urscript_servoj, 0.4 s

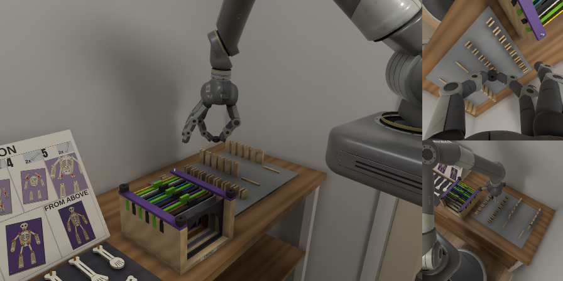R joints -43 43 -46 110 31 54 -97, 578 65 210, 2 3 -100, 58 81 4, 17, tips 0 -22 175, 30 95 176, 0 18 177, -30 95 177. Torso joints 884. Base. Camera -159 740 559, 70 -62 -35, -65 -76 4
servoj([-0.7483, 0.7454, -0.8054, 1.9120, 0.5415, 0.9347, -1.6932])
rq_move(226)
set_thumb([0.000, -0.022, 0.175])
set_index([0.030, 0.095, 0.176])
set_middle([0.000, 0.018, 0.177])
set_ring([-0.030, 0.095, 0.177])
set_torso([0.884])
set_base([0.000, 0.000, 0.0000])

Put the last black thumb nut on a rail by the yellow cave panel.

servoj([-0.6820, 0.6939, -0.5870, 1.8445, 0.3415, 0.9086, -2.2323])
rq_move(251)
set_thumb([0.000, -0.004, 0.168])
set_index([0.030, 0.094, 0.176])
set_middle([0.000, -0.010, 0.164])
set_base([0.000, 0.000, -0.0001])
